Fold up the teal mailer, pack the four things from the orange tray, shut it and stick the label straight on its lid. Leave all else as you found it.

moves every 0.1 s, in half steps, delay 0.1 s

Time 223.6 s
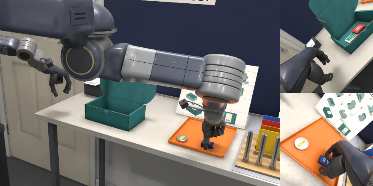C519 R569630490500600500533500594023t515520624i515574625m506543574r490540566l479539560e546542398 L423606544506600506433509426033t515478625i524429625m506429625r490460566l479461560e324545514

hold
Rt500502500i500497500
Rt500505499i500495499
Rt500511498i501489498m500500497r500500497l500500498
Rt501514497i502486497
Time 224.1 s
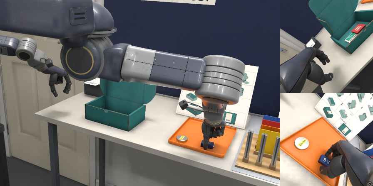C519 R569630490500600500533500594018t515523624i515570625m506543574r490540566l479539559e546542398 L423606544506600506433509426033t515478625i524429625m506429625r490460566l479461560e324545514

Rt501511498m500500497r500500497l501500497
Rt501510498i501491498m500500497r500500497
Ri501491498m500500497r500500497l501501497
Rt501510498i501490498m500500497r500500497
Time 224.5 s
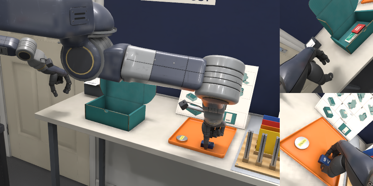C519 R569630490500600500533500594010t515529623i516565624m507544569r490540562l479539556e546542398 L423606544506600506433509426033t515478625i524429625m506429625r490460566l479461560e324545514

Rt501511498i501489498m500500497r500500497l500500498
Rt501511497i501489497m500500497r500501497l500500498
hold
Rt501512497i501488497m500501497l500501498
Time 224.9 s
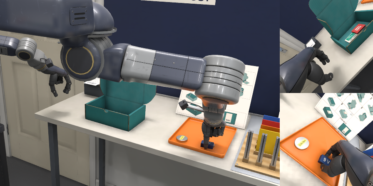C519 R569630490500600500533500594010t515529624i516565625m507544565r491540558l479540553e546542398 L423606544506600506433509426033t515478625i524429625m506429625r490460566l479461560e324545514

Rr499501499
hold
hold
Rr500501499l500501499
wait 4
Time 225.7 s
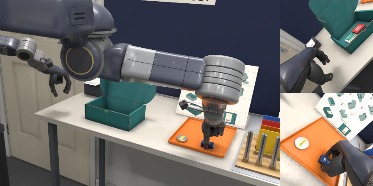C519 R569630490500600500533500594011t515529624i515565625m507545563r490542556l478541551e546542398 L423606544506600506433509426033t515478625i524429625m506429625r490460566l479461560e324545514

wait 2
R500484497
R496466499
R480454509500502500500
R459450519500504500500
